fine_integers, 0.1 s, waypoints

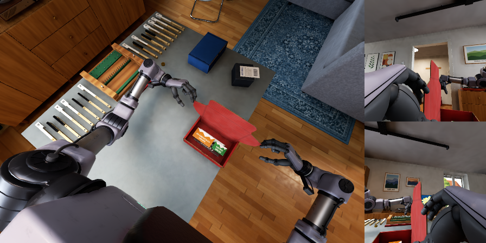R 442 -228 930, -28 83 -47, 50 55 67, 49, tips 15 14 124, 23 79 125, 5 78 124, -11 40 66, -27 37 59. L 466 169 930, -37 -81 -46, -45 59 -67, 49, tips 15 -14 124, 23 -79 125, 5 -78 125, -11 -40 66, -27 -38 60. Base. Camera 204 28 1523, 26 17 -95, 55 -84 0
44213,-22789,93034,-4375,-22918,-12119,4931,1486,1418,12448,2342,7925,12520,500,7773,12444,-1131,4010,6578,-2696,3720,5912,46634,16949,92980,3245,-22698,11726,4899,1501,-1448,12443,2339,-7895,12527,500,-7800,12469,-1130,-4012,6621,-2711,-3792,5952,0,0,0

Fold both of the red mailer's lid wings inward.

42192,-22208,93025,-4143,-22855,-12016,5040,1491,1440,12448,2334,7944,12522,500,8002,12557,-1091,3941,6651,-2695,3721,5904,44496,16473,92902,3565,-22800,11687,4987,1501,-1520,12440,2354,-7857,12529,500,-7989,12532,-1127,-4065,6581,-2732,-3762,5901,46,68,-4
